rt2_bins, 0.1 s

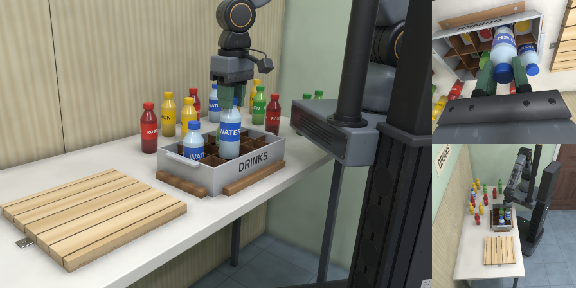R 29 414 201, 0 0 -100, -61 79 0, 29. Base. Camera -778 630 388, 92 -21 -33, -21 -98 4

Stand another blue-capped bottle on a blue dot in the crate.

0 128 128 118 128 128 128 254 128 128 128
